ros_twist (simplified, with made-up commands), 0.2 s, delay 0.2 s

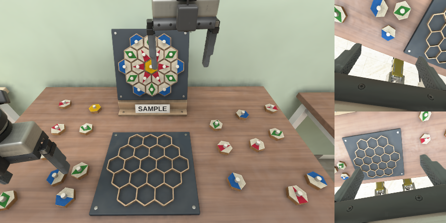R 448 -68 306, 0 0 -100, -1 -100 0, 105. L 289 246 162, 0 0 -100, 9 -100 0, 102. Base. Camera 121 -7 478, 71 -7 -70, -9 -100 0

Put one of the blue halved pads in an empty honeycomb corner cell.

right_twist: {linear: {x: -0.030, y: -0.092, z: -0.200}, angular: {x: 0.00, y: 0.00, z: -0.11}}
right_gripper: {position: 0.029}
left_twist: {linear: {x: 0.002, y: 0.011, z: -0.176}, angular: {x: 0.00, y: 0.00, z: 0.00}}
left_gripper: {position: 0.029}
cmd_vel: {linear: {x: 0.000, y: 0.000}, angular: {z: 0.00}}
